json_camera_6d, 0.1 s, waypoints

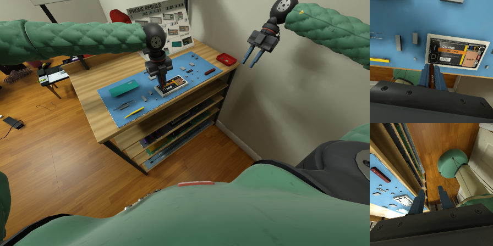R 306 -291 600, -39 74 55, 62 65 -44, 34. L -114 -202 630, 0 55 83, 85 -44 29, 12. Base. Camera 497, 0 -55 -83
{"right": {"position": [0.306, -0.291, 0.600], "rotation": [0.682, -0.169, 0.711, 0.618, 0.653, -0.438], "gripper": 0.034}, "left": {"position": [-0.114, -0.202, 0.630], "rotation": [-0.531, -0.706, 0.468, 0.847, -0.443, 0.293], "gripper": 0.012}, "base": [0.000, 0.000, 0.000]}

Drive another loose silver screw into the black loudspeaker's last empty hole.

{"right": {"position": [0.306, -0.291, 0.600], "rotation": [0.678, -0.161, 0.717, 0.618, 0.654, -0.436], "gripper": 0.034}, "left": {"position": [-0.115, -0.201, 0.630], "rotation": [0.326, -0.787, 0.524, 0.945, 0.271, -0.180], "gripper": 0.000}, "base": [0.000, 0.000, 0.000]}
